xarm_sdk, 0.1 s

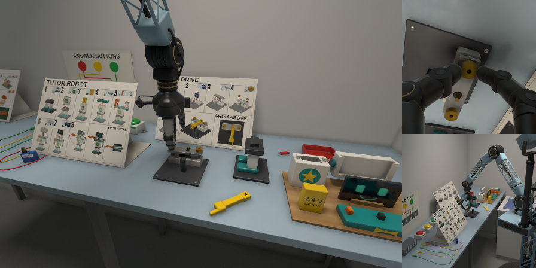R 684 46 87, 5 2 -100, 83 55 5, 17, tips 0 -21 175, 30 117 164, 0 19 177, -30 116 163. Base. Camera 248 -341 369, 78 48 -41, 53 -85 0
arm.set_servo_cartesian([684.4, 45.9, 86.5, 177.1, 0.3, 123.3])
arm.set_gripper_position(94)
arm.move_thumb(0.0, -20.7, 175.5)
arm.move_index(30.3, 116.6, 163.5)
arm.move_middle(0.0, 19.4, 177.4)
arm.move_ring(-30.3, 116.5, 163.1)
base.move(0.0, 0.0, 0.0)

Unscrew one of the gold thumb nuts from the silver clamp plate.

arm.set_servo_cartesian([685.0, 46.8, 82.4, 177.0, -0.2, 148.8])
arm.set_gripper_position(10)
arm.move_thumb(0.0, -15.8, 173.9)
arm.move_index(30.3, 115.9, 164.1)
arm.move_middle(0.0, 11.7, 175.0)
